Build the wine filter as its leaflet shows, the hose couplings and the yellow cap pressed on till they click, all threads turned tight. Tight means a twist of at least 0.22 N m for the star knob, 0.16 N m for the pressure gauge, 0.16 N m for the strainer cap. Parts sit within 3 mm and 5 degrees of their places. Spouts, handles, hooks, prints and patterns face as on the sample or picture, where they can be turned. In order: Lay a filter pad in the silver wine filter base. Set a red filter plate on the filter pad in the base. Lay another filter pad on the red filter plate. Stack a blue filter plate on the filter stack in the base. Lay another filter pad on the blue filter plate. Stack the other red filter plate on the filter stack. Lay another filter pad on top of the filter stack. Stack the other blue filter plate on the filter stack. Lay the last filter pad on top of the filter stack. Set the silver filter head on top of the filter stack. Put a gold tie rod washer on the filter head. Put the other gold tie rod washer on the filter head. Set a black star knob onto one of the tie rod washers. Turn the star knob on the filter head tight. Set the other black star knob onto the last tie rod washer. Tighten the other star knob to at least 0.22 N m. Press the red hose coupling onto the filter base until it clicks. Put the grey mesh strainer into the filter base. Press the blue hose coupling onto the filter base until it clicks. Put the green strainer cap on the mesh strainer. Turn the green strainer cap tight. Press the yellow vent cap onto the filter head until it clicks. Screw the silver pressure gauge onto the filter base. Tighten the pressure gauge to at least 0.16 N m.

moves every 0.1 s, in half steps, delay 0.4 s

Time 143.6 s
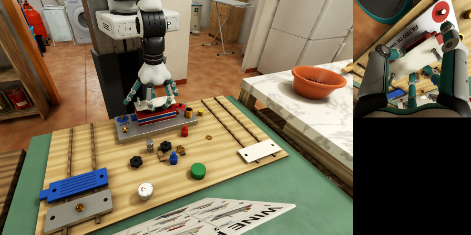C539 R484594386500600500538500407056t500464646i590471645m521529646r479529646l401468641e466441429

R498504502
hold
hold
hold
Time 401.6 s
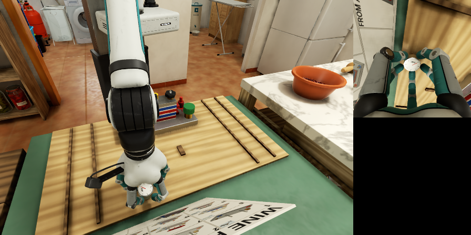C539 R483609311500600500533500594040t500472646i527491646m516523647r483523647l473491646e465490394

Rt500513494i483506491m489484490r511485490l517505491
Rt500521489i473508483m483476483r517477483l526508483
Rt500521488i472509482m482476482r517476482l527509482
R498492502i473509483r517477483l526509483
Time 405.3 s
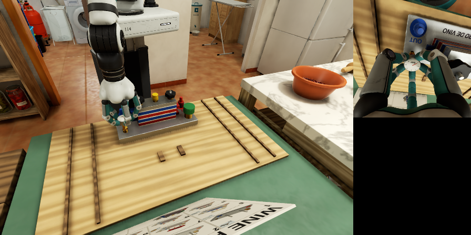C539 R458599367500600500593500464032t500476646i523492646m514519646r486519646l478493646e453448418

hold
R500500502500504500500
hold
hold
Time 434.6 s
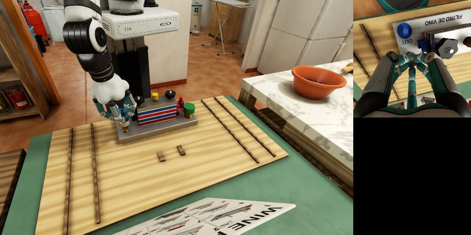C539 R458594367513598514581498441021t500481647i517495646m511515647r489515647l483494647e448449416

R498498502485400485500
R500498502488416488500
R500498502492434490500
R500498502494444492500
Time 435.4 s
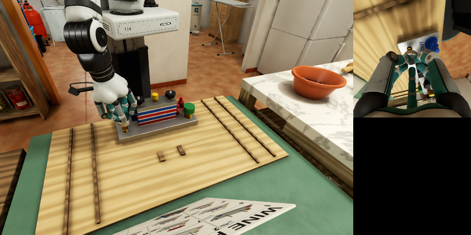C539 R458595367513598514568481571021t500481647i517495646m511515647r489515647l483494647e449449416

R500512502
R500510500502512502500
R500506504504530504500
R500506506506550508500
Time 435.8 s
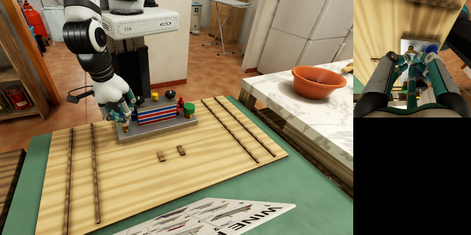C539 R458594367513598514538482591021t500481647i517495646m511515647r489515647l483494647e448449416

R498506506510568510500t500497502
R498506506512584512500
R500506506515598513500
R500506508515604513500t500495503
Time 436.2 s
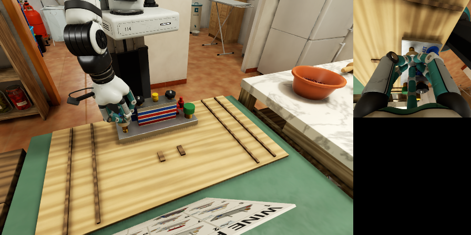C539 R458596367513598514543482588020t500483645i517495646m511515647r489515647l483494647e449450415

R500506508515604513500
R500506508515604513500t500495503
R500508508515604513500t500495503
R500508508515604513500t500495503
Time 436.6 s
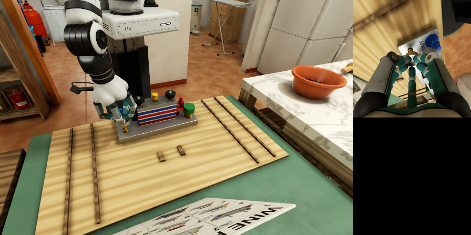C539 R458596366512598514587483546019t500484645i517495646m511515647r489515647l482494647e449450415

R500508508517606513500t500494503
R500508508517606513500t500494502
R502508508515604513500t500497501
R502506508515604513500t500502499l501500500
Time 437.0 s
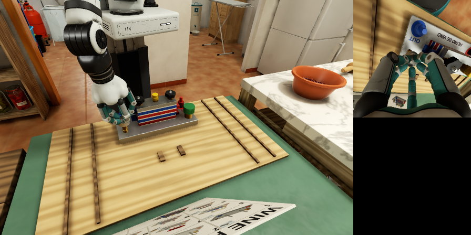C539 R458596366512598513595492471020t500483646i517495646m511515647r489515647l482494647e449450415

R502506508515604513500t500504498l502500500
R502508508515604513500
R502508508515604513500l504499499
R502508508515606513500
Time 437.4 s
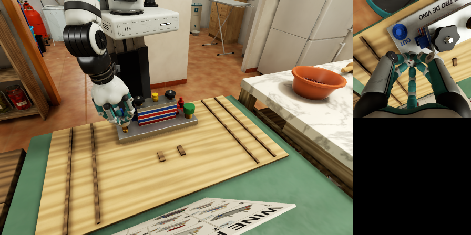C539 R457596366512598513547506412024t500478649i517495646m511515647r490515647l481495647e448450415

R502508508515606513500r499499501l505499499
R504508508517604513500l506499498
R504508508517604513500
R504510508515604513500r497497500
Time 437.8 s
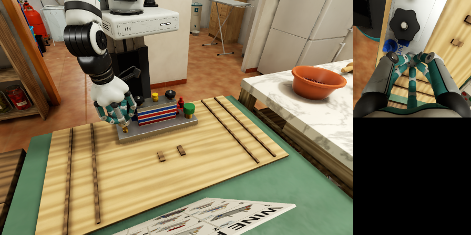C539 R457596366512598513471516406021t500481647i517495646m511515647r490515646l480495648e449450415

R502510510515606513500m498501500r497496500l499500500
R502510512515606513500m498502500r496495500
R502508512515604513500r497493499
R502508512515604513500i501502501m497502500
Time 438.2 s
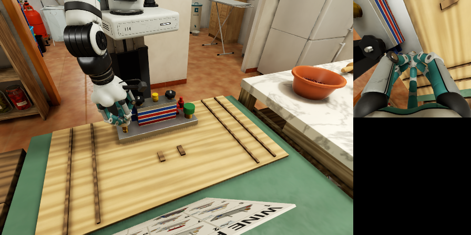C539 R457596366512598514412517455022t500481647i517494646m512514646r492519647l484494646e449450415

R504510510515606513500i502504501m496501500r495491499l499500500
R504510510515606513500i502505501r495490498
R504510510515598513500r495489497
R502512508512588512500i501505500m493501500r497488497
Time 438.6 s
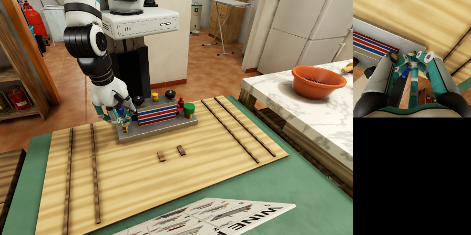C539 R457597366512598514405507531024t500481647i516491646m513515647r493521648l483494646e449451415

R502512510510572510500t500498501i499505499r500494498
R502512510508554506500i498504499m491501499r502502501
R504512510506534504500t500497502r503505501
Rm489502499
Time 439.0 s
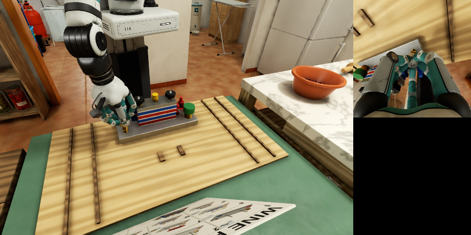C539 R457597366512598514453494588023t500483646i519492648m516514647r487515647l483494646e449450415

Ri496502498m488502498r501503500
Rt500496502m487502498
Rm486503497
R504508510i495502497m485503497
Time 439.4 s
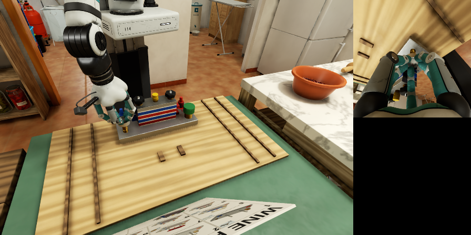C539 R457597366512598513491488599021t500483646i520495648m518513647r488512646l482496646e448450415

R504500510t500495503i495502498m484503497l501497501
R504494508m485501496l501499500
R502488506i495501498m492498497
R502486506500486496500t500499500m501500500
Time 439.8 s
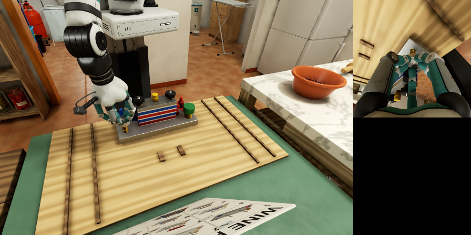C539 R457597366512598513492488599022t500483646i520495647m516514647r489515646l482495646e449450415

R500488504496458492500t500502499i493502497m505500502r501500500l500501500
R500492502492440492500t500503498i500499500m505500501
R500494502492436490500i503498501m507497501
R498494502494454492500
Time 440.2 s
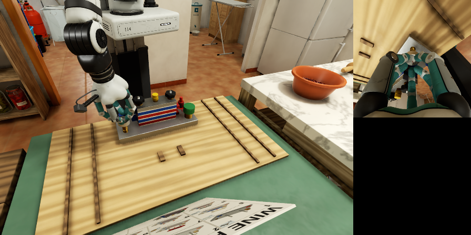C539 R458595367512598514491487599023t500478649i518495647m502518645r488515646l483493647e449449416

R498496500498480496500i502499501
Rm501500500
R500500502
Ri501500500l499500500
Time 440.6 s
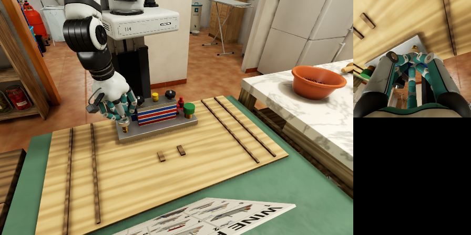C539 R458593367513598514450494587021t500481647i516495646m509516646r489515646l483494647e449448417

R498500502498500502500t500496500i504499500m502503500r498503500l496499500
R498500502496500504500t500493500i507498500m504506500r496506500l493498500
R500502502492500506500t500490500i510497500m506509500r494508500l490497500
R500504504486500511500t500491500i509497500m506508500r494508500l490497500
R502504504483500515500
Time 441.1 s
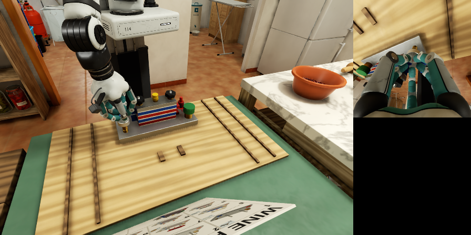C539 R458593367513598515446495584021t500481647i518494646m511515646r489515646l483494647e448448417

R500504502485500515500
R500510502488498510500
R500518502494492504500
R498520502498490500500
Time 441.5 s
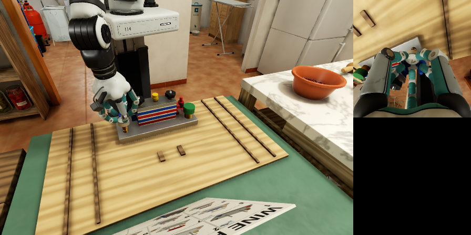C539 R458594367508599509447497584040t500471647i527492646m516523646r484522646l473491646e450447418

R498516502500492500500
R498508502500496500500
hold
R500500502
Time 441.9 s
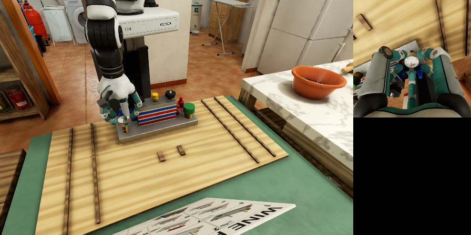C539 R458597367500600500444500583046t500469647i530491646m518525646r482525646l470490646e453446419

hold
hold
Rt500504500i497501500m498497500r502497500l503501500
Rt500505500i496501500l504501500
Rt500505500i496501500m497496500r503496500l504501500
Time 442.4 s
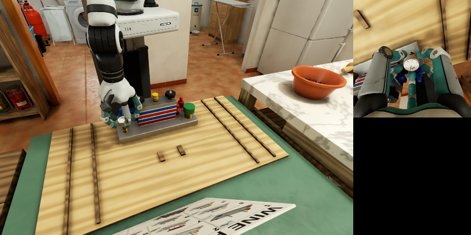C539 R458599367500600500441500581046t500469647i530491646m518525646r482525646l470490646e453448417

Rt500505500i496501500m497496500r503496500l505502500
Rt500505500i496501500m497496500r503496500l505502500
Rt500500499i496501500m497496500r500501500l500500499
Rt500499499i496502500m500500499l499500499
Rt500502499i499500500m499499499r501497499l503501499
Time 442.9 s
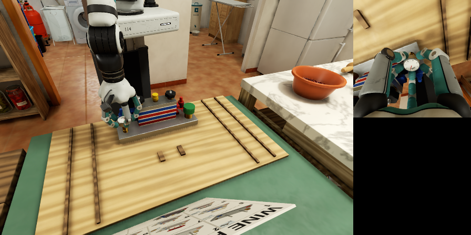C539 R458599367500600500441500581040t500473647i527491646m517523646r483523646l472491647e453448417

Rt500508497i492503496m494492496r506491496l511504496
Rt500512495i487504493m491487493r510486493l516505493
R498498500500508500500t500512495i486505492m490487492r510486492l517505492
R498498500500524500500m490487492r510486492
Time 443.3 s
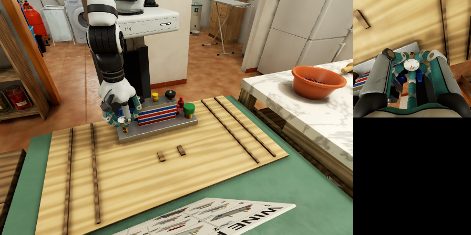C539 R458599367500600500441500581037t500474646i523493647m515520647r484523647l473491647e453448417

R498498500500536500500l517505492
R498498500498540500500t500513494i485507491m487486491r509483491l519504491
R498498500498530500500t500514493i483509490m485486489r509480489l522503489
R498498500500514500500t500515493i483511490m483485489r509478489l523501489
Rm483486489r508478489
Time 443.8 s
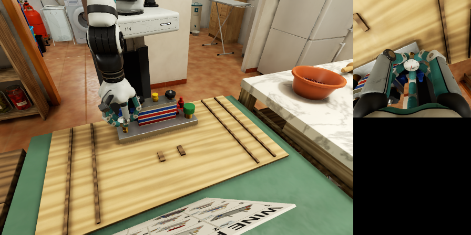C539 R458599367500600500445500584033t500476646i521492646m514519646r486522647l475492646e453448417

Rm482486489l523500489
Rt500514493i483509490m484486489r509479489l522502489
R500498500500500500500t500507497i492505496m492493496r504489496l511500496
R500498500500496500500t500499500i500499500m500499500r501500500l500501500
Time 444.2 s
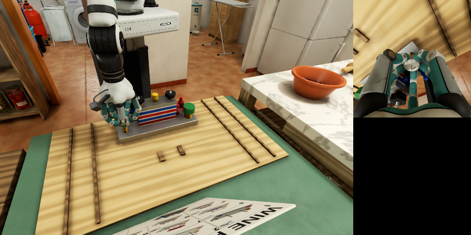C539 R458599367500600500466500594032t500477646i520491646m516517646r488523646l475495646e453448417

R498498500498492500500m501500500r500501500l499500500
R498498502498492500500i501500500
R498500502500492500500t500499499m500500499r500500499l500500499
R500500502500492500500i502500499m500501499r499500499l499500499
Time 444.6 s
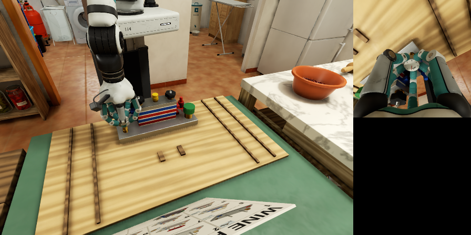C539 R458599367500600500466500594033t500477646i521491646m516517646r488523647l475495646e453448417

R500498502500484500500t500494500i505499500m503505500r497503500l496498500
R498498502500474500500i506499500m503507500r495503500l495497500
R498498502500474500500i506500501m501506500r496501500l497497500
R498498502500478500500m500503500l500498500
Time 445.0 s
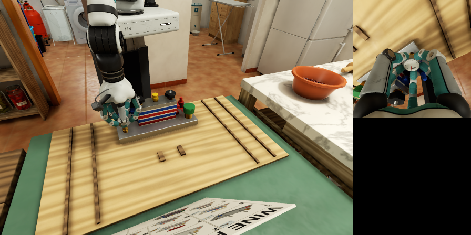C539 R458599367500600500460500592036t500475646i522490646m517519647r487525647l473494647e453448417

R500498502500486500500m499501500r499499500
hold
Rr500499500
hold
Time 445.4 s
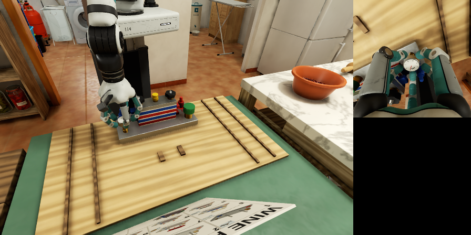C539 R458599367500600500447500584047t500469646i528490646m520525646r482527647l469492646e453448417

Ri499500500
Rt500503500i496501500m498498500r502497500l503501500
Rt500504500i495502500m497497500r503496500l504501500
Rt500504500i495502500m498497500r503496500l504501500
Rt500504500i495502500m498496500r503496500l504501500
Rt500504500i495502500m498496500r500499500l504501500
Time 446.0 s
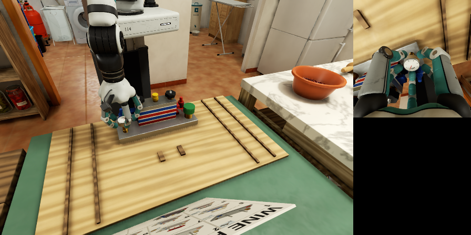C539 R458599367500600500441500581047t500469646i529490647m519526646r482526647l470491646e453448417

Rt500504500i495502500m497497500l502500500
Rt500499500i499500499m497497500l500499500
Rt500503499i494502498m498497499r504494498l505501498
R498500502t500509496i487504493m494490494r509488494l514504494
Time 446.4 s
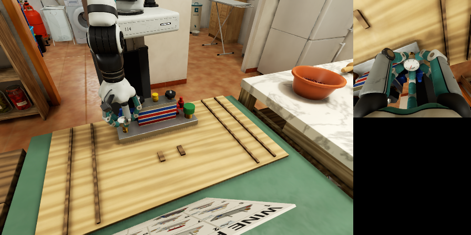C539 R458599367500600500441500581037t500474646i523492647m516522646r484522647l474492647e453448417

Rt500512494i484505491m492488492r510486492l517506492
R498500500500508500500t500511495m492489493
R498498500500524500500i484505492r510486492
R498498502500536500500t500511495i483506492m491488493r510485492l517505492
R498498502500540500500t500513494i482508490m488487491r510482490l520504490
R500498502500530500500t500514493i481510488m486487490r509479489l522502489
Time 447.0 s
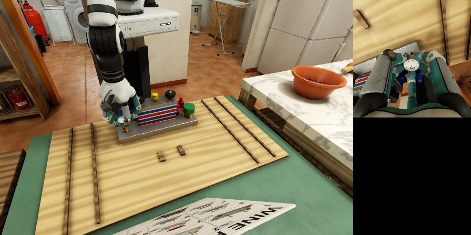C539 R458599367500600500442500581033t500476646i521493646m514519646r485521647l475492646e453448417

R500498502498514500500i481513488m484488490r507478489l523499489
Ri482513488m483489490l523498489
R500498500500502500500i482514488r506477489l524497489
hold
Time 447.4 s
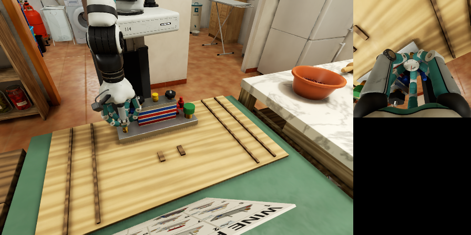C539 R458599367500600500464500593032t500477646i520490646m517516646r489523646l474496646e453448417

Ri482512488m485488490r507479489l523499489
R500498500500500500500t500506497i491506495m492495496r503490495l511500495
R500498500500496500500t500499500i500499500m500499500r501500500l500501500
R500498502500494500500m501500500r500501500l499500500
